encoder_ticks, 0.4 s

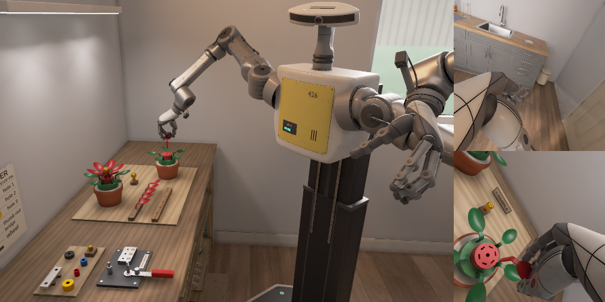R joints 73 129 -123 101 -123 23 -139, 212 -769 212, -26 -25 -93, 85 -52 -9, 15, tips 15 31 136, 26 77 136, 6 48 125, -12 68 132. L joints 2 75 48 130 -113 100 -72, 457 450 547, 68 -37 -63, -37 -92 13, 104, tips 9 10 133, 25 -112 135, 6 -113 135, -11 -113 131. Torso joints 826. Base. Camera 986 729 785, -56 -74 -37, -80 60 2
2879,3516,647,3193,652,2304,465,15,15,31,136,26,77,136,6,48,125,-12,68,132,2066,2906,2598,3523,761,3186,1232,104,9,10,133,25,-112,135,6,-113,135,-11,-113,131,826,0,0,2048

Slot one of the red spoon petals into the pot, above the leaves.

2920,3486,582,3183,570,2293,552,0,16,37,134,25,74,136,6,48,125,-11,65,131,2066,2906,2598,3524,761,3186,1232,104,9,10,133,25,-112,135,6,-113,135,-11,-113,131,826,0,0,2048
